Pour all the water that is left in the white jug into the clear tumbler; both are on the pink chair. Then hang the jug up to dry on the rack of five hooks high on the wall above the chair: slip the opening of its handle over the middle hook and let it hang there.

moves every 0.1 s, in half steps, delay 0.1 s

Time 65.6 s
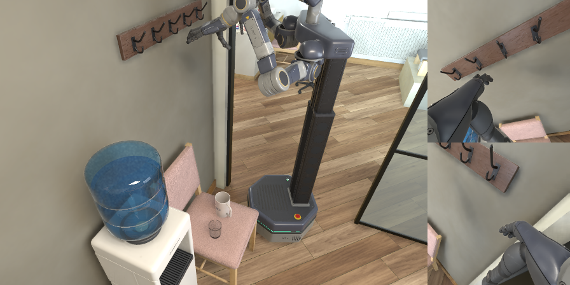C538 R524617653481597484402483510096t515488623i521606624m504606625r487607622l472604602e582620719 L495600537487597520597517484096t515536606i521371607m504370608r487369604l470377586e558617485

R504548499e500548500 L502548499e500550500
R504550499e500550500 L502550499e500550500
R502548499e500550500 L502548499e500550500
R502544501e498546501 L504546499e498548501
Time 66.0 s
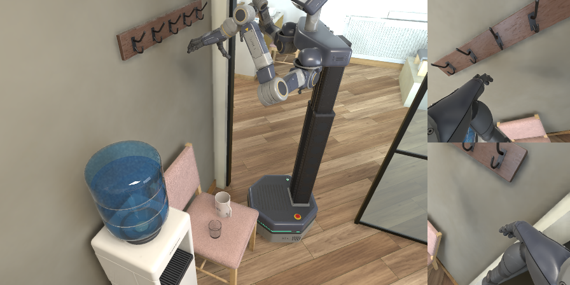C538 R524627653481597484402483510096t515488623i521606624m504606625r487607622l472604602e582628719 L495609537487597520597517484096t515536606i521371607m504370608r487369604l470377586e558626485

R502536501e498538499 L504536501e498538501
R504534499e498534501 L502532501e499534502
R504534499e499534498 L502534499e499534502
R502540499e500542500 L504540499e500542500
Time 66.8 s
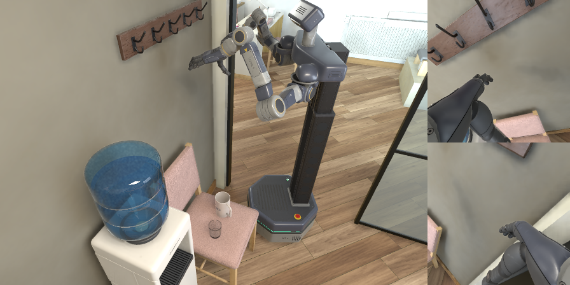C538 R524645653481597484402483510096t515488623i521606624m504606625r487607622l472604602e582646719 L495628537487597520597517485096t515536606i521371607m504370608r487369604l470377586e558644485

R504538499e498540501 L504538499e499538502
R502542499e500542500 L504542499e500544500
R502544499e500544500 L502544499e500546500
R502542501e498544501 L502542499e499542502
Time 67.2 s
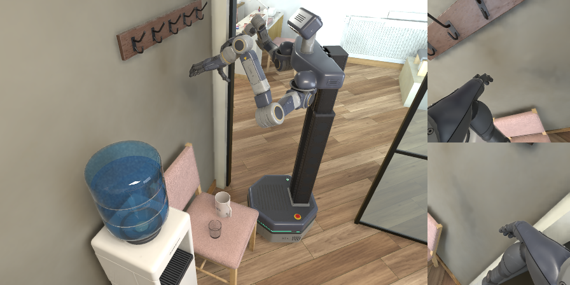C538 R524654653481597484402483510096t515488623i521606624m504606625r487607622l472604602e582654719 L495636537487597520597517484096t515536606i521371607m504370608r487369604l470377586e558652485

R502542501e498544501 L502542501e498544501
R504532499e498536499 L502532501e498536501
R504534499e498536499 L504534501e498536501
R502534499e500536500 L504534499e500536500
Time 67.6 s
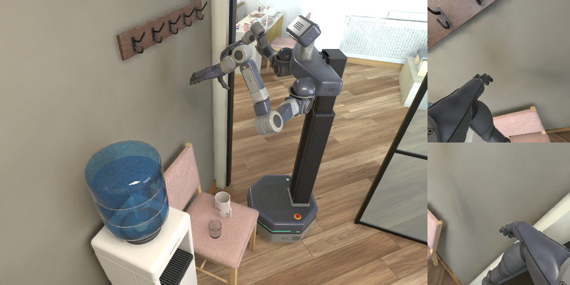C538 R524663653481597484402483510096t515488623i521606624m504606625r487607622l472604602e582663719 L495645537487597520597517485096t515536606i521371607m504370608r487369604l470377586e558661485

R502540499e500540500 L502540499e500540500
R502540501e500542500 L502540499e498542501
R502538501e498540501 L502538499e498540501
R502530499e498532499 L502530501e498532501
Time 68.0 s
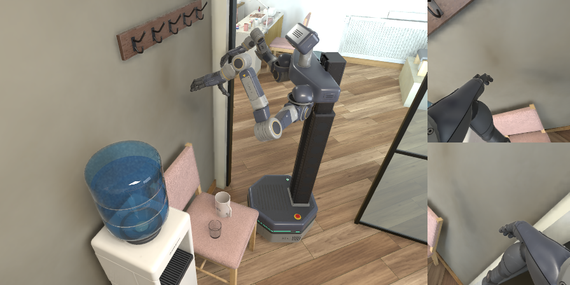C538 R524672653481597484402483510096t515488623i521606624m504606625r487607622l472604602e582674719 L495655537487597520597517485096t515536606i521371607m504370608r487369604l470377586e558672485

R504530499e498530499 L504530501e501532502
R504536499e500538500 L504536499e499538502
R502544499e500546500 L502544499e498546501
R502544499e498546501 L502544499e498544501
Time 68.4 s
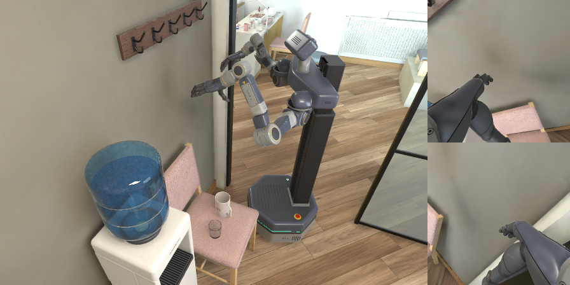C538 R524680653481597484402483510096t515488623i521606624m504606625r487607622l472604602e582682719 L496663537487597520597517485096t515536606i521371607m504370608r487369604l470377586e558680485

R502538499e498540501 L502538499e500538500
R502534501e500536500 L502534499e500536500
R502536501e500538500 L502536499e498538501
R502534499e498534501 L502532501e499536502
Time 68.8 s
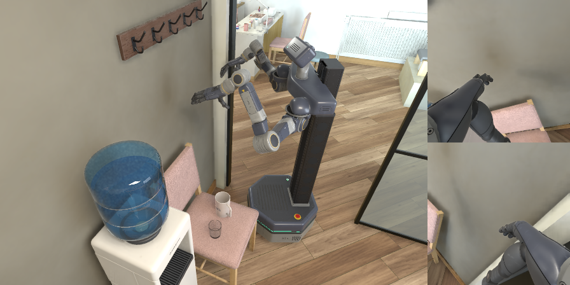C538 R524688653481597484402483510096t515488623i521606624m504606625r487607622l472604602e582689719 L495671537487597520597517485096t515536606i521371607m504370608r487369604l470377586e558687485

R502536499e498536499 L502534501e499536502
R502538499e498540499 L504540499e500540500
R502540499e500542500 L504540499e500542500
R504542499e500542500 L502542499e498544501
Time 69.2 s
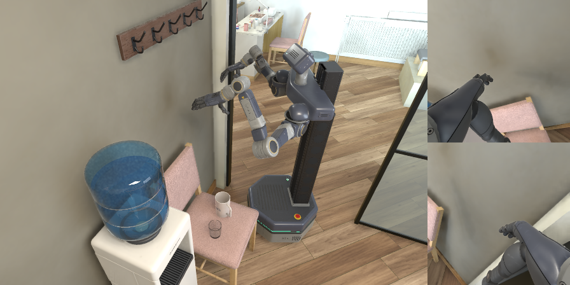C538 R524698653481597484402483510096t515488623i521606624m504606625r487607622l472604602e582700719 L495680537487597520597517484096t515536606i521371607m504370608r487369604l470377586e558697485

R504538501e500540500 L502538501e498540501
R502534501e498536499 L502534501e498536501
R502530499e498532499 L502530499e500532500
R502526499e498528499 L502526499e499528502
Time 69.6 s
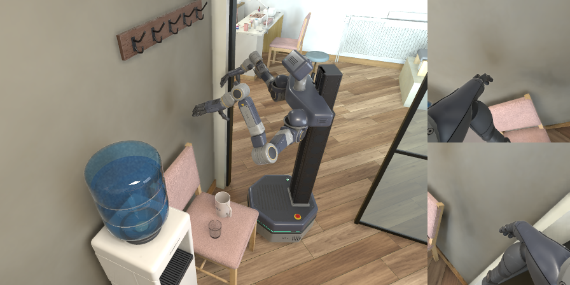C538 R524706653481597484402483510096t515488623i521606624m504606625r487607622l472604602e582708719 L495688537487597520597517485096t515536606i521371607m504370608r487369604l470377586e558705485

R502518499e498524499 L502518499e499522502
R502512499e498516499 L502512499e499514502
R502506499
hold
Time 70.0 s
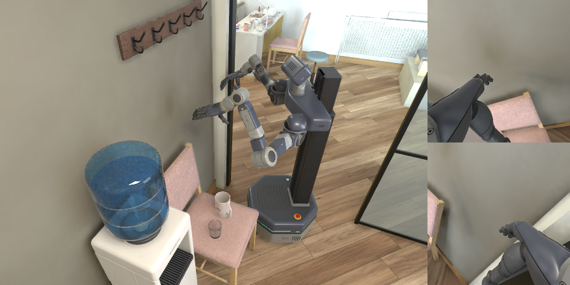C538 R524710653481597484402483510096t515488623i521606624m504606625r487607622l472604602e582711719 L495692537487597520597517484096t515536606i521371607m504370608r487369604l470377586e558709485

hold
hold
L504510499t500496504i500505504m500506504r500505505l502505506
L506518498500498500500t500488510i500512510m500513510r500512510l502510510
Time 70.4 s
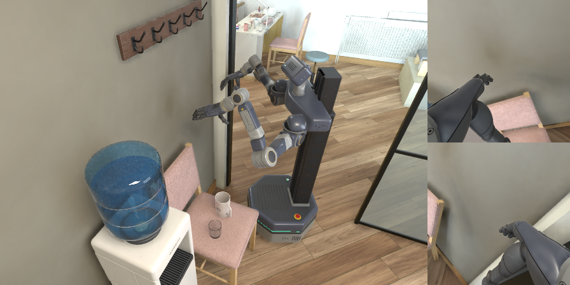C538 R524710653481597484402483510096t515488623i521606624m504606625r487607622l472604602e582711719 L496693537487597520597517484096t515536607i521372608m504371609r487370605l470379588e558709485

L507532496499496498500m500512510r500513510l502505505
L507546494498494499500t500491507i500509507m500505504r500506504l500504503
L508562491497494497500t500494503m500504503r500505503l500501501
L512576490497492497500t500498502i500503501m500503501
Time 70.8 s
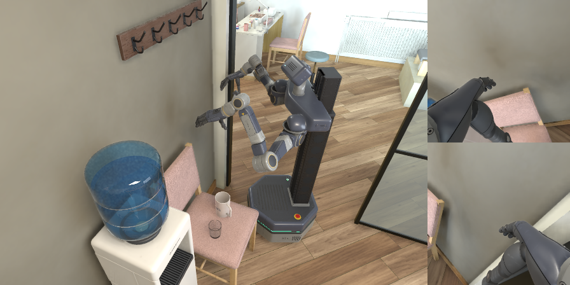C538 R524710653481597484402483510096t515488623i521606624m504606625r487607622l472604602e582711719 L496701536487597518598516488096t515524617i521383618m504381618r487381614l472388596e559714483

L514588490497490497500t500506496i500501501m500503502e528556481
L515598487494490495500t500502499
L517602487494488495500t500496501i500499499
L515604487496488495500t500486505i500506502m500504501
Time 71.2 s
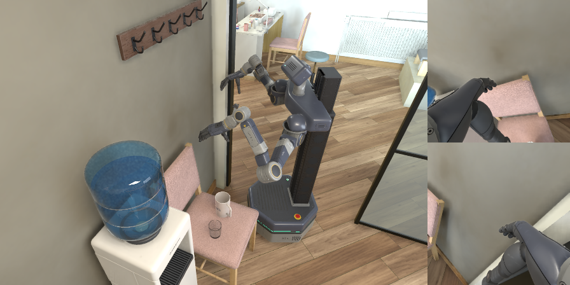C538 R524710653481597484402483510096t515488623i521606624m504606625r487607622l472604602e582711719 L499721533489598514599512495096t515525616i521385619m504385620r487384616l472387596e565726479

L513602488496490495500t500500499i500501500m500499500e538566493
L515602487494490495500t500501500i500499500m500499500e541562496
L515602487494488495500t501505498e540562503
L515602487496488495500e543562506
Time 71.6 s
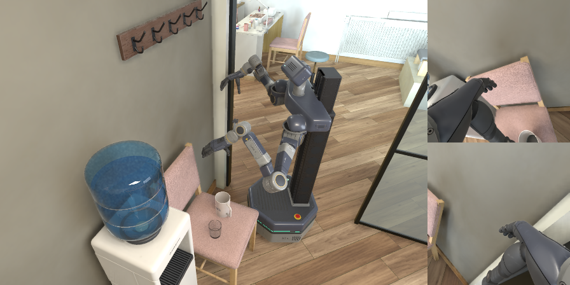C538 R524710653481597484402483510096t515488623i521606624m504606625r487607622l472604602e582711719 L502747529491599510600508504096t515521618i521385619m504385620r487384616l472387596e575745478

L515602487496488495500t501501500
L515602487494488495500
L513602488494490495500t499500500
L515602487494490495500e549552519
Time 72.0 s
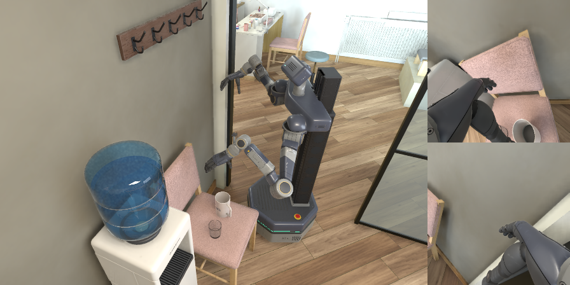C538 R524710653481597484402483510096t515488623i521606624m504606625r487607622l472604602e582711719 L505770527495600506599505513096t516521618i521385619m504385620r487384616l472387596e586759482

L514602485494488495500e550546521
L515600487496488495500e547546526
L513592488497490497500e543542527
L512580490495492497500e536534525
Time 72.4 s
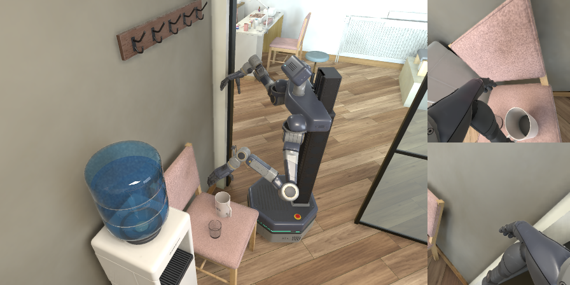C538 R524710653481597484402483510096t515488623i521606624m504606625r487607622l472604602e582711719 L508790524498600503598502520096t515521618i521385619m504385620r487384616l472387596e594767485

L510566491497492497500e527524521
L508552493497494497500e519518515
L505536494498496499500e512512511
L503520497
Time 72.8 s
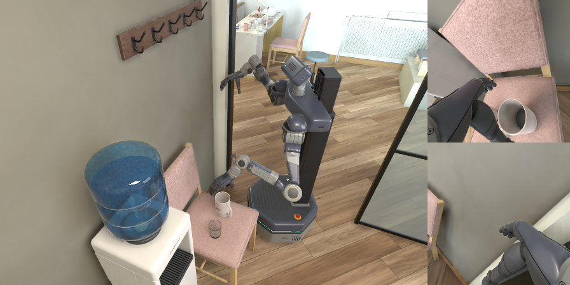C538 R524710653481597484402483510096t515488623i521606624m504606625r487607622l472604602e582711719 L510804522500600500597500525096t515521618i521385619m504385620r487384616l472387596e601773490

L504508499500498500500
L502502499
hold
hold
L502506499t500498501m500501500r500503502l500503502
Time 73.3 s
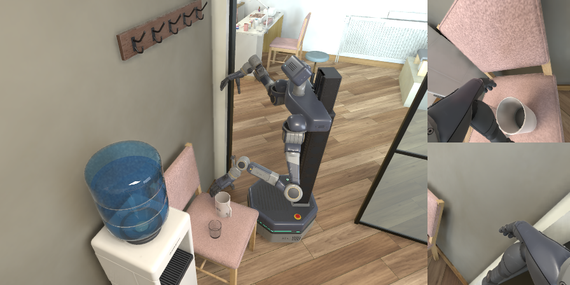C538 R524710653481597484402483510096t515488623i521606624m504606625r487607622l472604602e582711719 L510806522500600500597500526096t515521618i521385619m504385620r487384616l472387596e602774491

L502514499t500491504i500504502m500503501
L502526501t500498501i500501500m500501500
L502536501t500491503i500504502m500503501
L502548501t500484504i500508503m500505501
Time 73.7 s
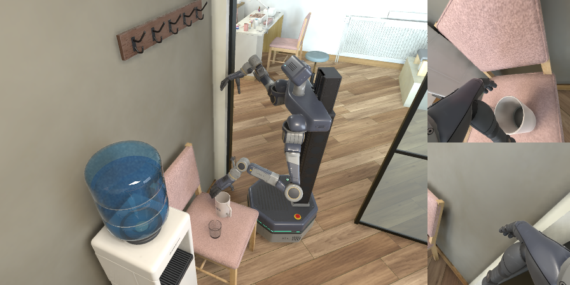C538 R524710653481597484402483510096t515488623i521606624m504606625r487607622l472604602e582711719 L510809522500600500597500526096t515516620i521387620m504387621r487387618l472390598e604775492

L502554499t500503499i500500501m500501501
L502550499t500503499i500499499e509506508
L501542502t500511497i500496499e506504505
L502530501m500499500e504506507
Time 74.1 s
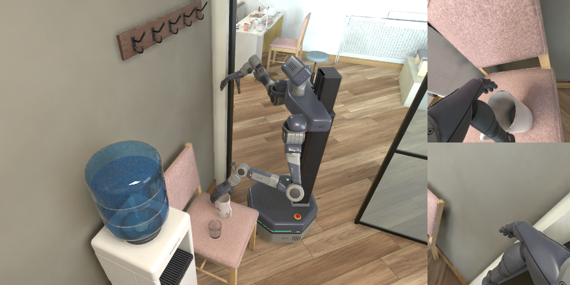C538 R524710653481597484402483510096t515488623i521606624m504606625r487607622l472604602e582711719 L510820522500600500597500526096t515513621i521389621m504388622r487387618l472390598e607778495

L502518501i500499500e504504505
Le501502502
hold
L501500498
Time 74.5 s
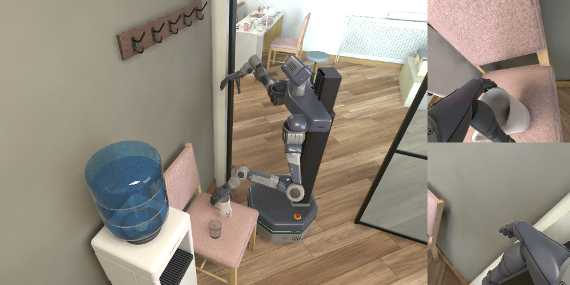C538 R524710653481597484402483510096t515488623i521606624m504606625r487607622l472604602e582711719 L510825522500600500597500526096t515518620i521388621m504388622r487387618l472390598e608779496

hold
Lt500496502i500504502m500504502r500503502l500504503
Lt500495503i500505503m500505503r500504503l500505504
Lt500495503m500505503r500505503
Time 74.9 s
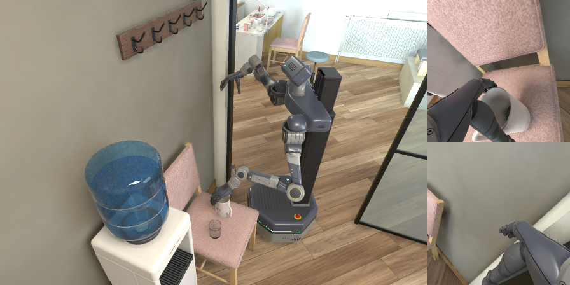C538 R524710653481597484402483510096t515488623i521606624m504606625r487607622l472604602e582711719 L510825522500600500597500526096t515518620i521389621m504388622r487388619l472391599e608779496

Lt500495502i500505502m500505501r500506502l500504503
Lt500499501i500505502m500505501r500506501l500504503
Li500499500m500504500r500505500
Lm500506500r500505500l500503502
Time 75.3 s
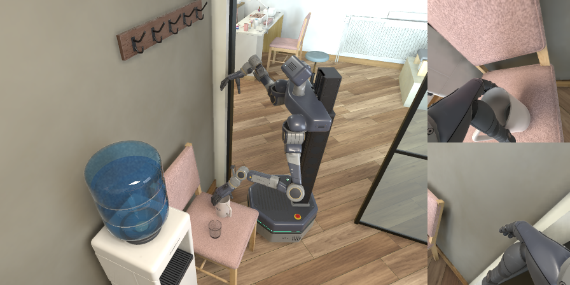C538 R524710653481597484402483510096t515488623i521606624m504606625r487607622l472604602e582711719 L510825522500600500597500526096t515514622i521394624m504395625r488395622l472397603e608779496

Lr500505500l500505502
Li500501500m500505500r500505500l500504502
Lm500506500r500505500l500501501
Lr500505500l500498499
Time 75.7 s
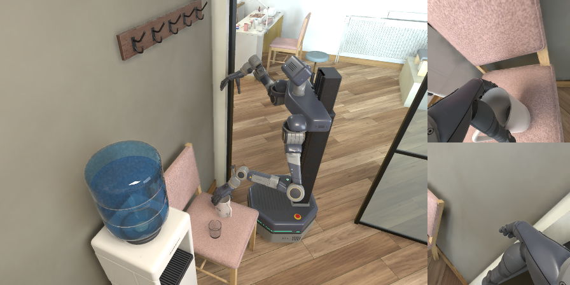C538 R524710653481597484402483510096t515488623i521606624m504606625r487607622l472604602e582711719 L510825522500600500597500526096t515514622i521392623m504402625r488402622l472403606e608779496

Lt500497501m500501500r500499500l500499500
Lt500488503i500505501m500502500r500498500
Lt500479505i500509503m500504501
Lt500476504i500511503m500508500
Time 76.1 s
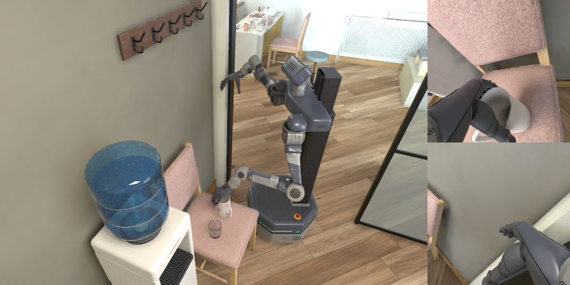C538 R524710653481597484402483510096t515488623i521606624m504606625r487607622l472604602e582711719 L510825522500600500597500526095t515510624i521395624m504402625r488403622l472402606e608779496

L500494500t499481503i500510503m500511500
L500490500t499481503i499514504m500515500r500502500l500502501
L501486502
L502486501500504500500
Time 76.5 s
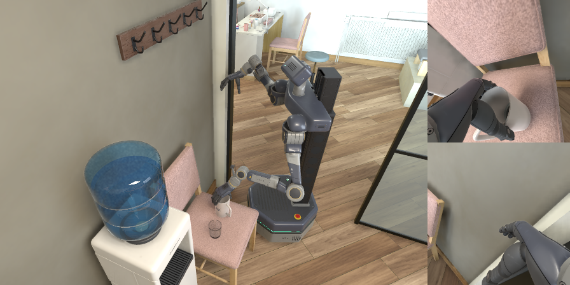C538 R524710653481597484402483510096t515488623i521606624m504606625r487607622l472604602e582711719 L510824522500600500597500526091t515505625i521395624m504402625r488403622l472402606e607779496

L502490499500514500500m501511499
L502492499500528500500
L502496499500540500500
L500498500500548500500
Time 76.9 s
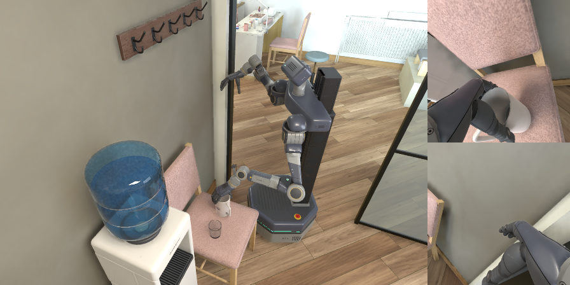C538 R524710653481597484402483510096t515488623i521606624m504606625r487607622l472604602e582711719 L510822522500600500599500511094t515509624i521396625m504404626r488405622l472404607e607773489

L502498499500556500500
L502496499500562500500
L502496499500566500500
L502496499500568500500
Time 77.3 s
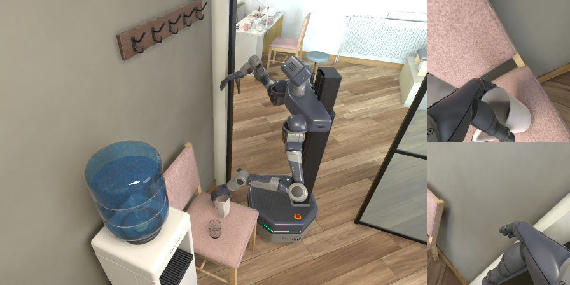C538 R524710653481597484402483510096t515488623i521606624m504606625r487607622l472604602e582711719 L510823522501600500596499473094t515508624i521396625m504404626r488405622l472404607e604762480

L501498498500568500500
L500496500502570499500
L501496502502574501500
L501496504502578501500
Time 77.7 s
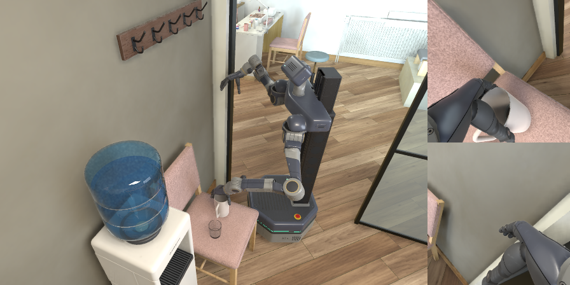C538 R524710653481597484402483510096t515488623i521606624m504606625r487607622l472604602e582711719 L510823522501600499570499429094t515508624i521396625m504404626r488405622l472404607e595750475

L501496504500580500500
L501496502500578500500e428494517
L502498499500574500500
L502498499500568500500
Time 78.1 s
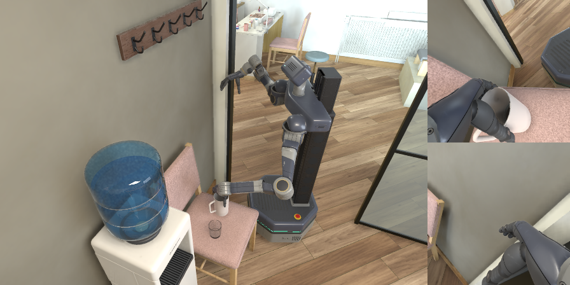C538 R524710653481597484402483510096t515488623i521606624m504606625r487607622l472604602e582711719 L510823522500600500518500402094t515508624i521396625m504404626r488405622l472404607e583752478

L501496502500562500500e434482524
L501496502500556500500
L502498499500548500500
L502498499500540500500
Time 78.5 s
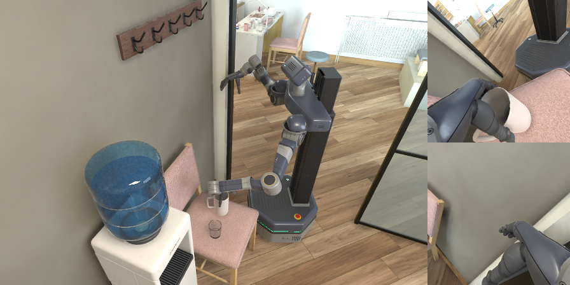C538 R524710653481597484402483510096t515488623i521606624m504606625r487607622l472604602e582711719 L510822522501600500466500406094t515508624i521396625m504404626r488405622l472404607e567749485

L502500499499526502500
L502506499499510502500
L502508499500502500500
L502508499
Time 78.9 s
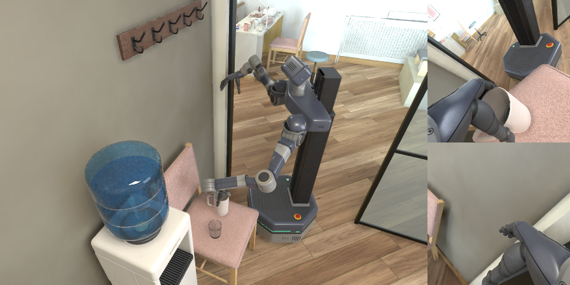C538 R524710653481597484402483510096t515488623i521606624m504606625r487607622l472604602e582711719 L510823522500600500451500413094t515508624i521396625m504404626r488405622l472404607e564748486

hold
L500500500
Lt501479503i498514503
hold
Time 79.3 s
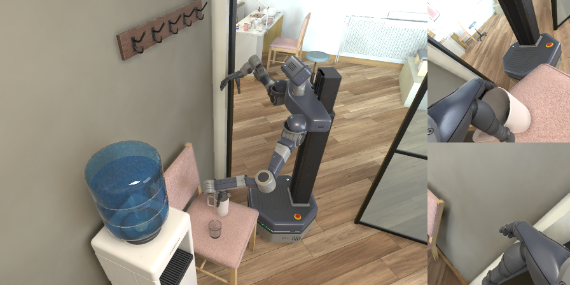C538 R524710653481597484402483510096t515488623i521606624m504606625r487607622l472604602e582711719 L510825522500600500452500413094t515509624i521396625m504404626r488405622l472404607e564749487

L502500501
L502500501t500491502i499505502m501505500
Lt499501500i501498500m500499500
Lt499503499i501498500m500498500r500498500l500499499
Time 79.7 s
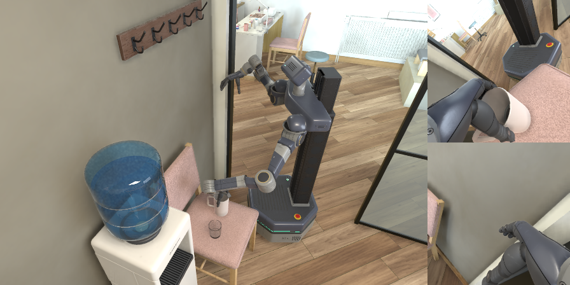C538 R524710653481597484402483510096t515488623i521606624m504606625r487607622l472604602e582711719 L510825522500600500452500412093t516508624i521395625m504404626r488405622l472404607e564749487

Lt499503499i500499500m500497500r500497500l500497499
Lt500503498i500499499m500496500r500495500l500496498
Lt500507496i500492496m500488498r500490499l500491495
Lt501512493i500490494m500484495r500484495l500488493
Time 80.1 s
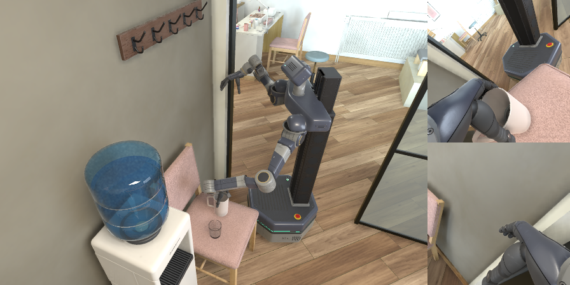C538 R524710653481597484402483510096t515488623i521606624m504606625r487607622l472604602e582711719 L510825522500600500452500412096t515513622i521393624m503400626r488402622l472402605e564749487

Lt500508496i500493496r500486495
Lt501502499r500491496l500493495
Lt499499501i499500500l500496497
L502496499i500501500m501500499
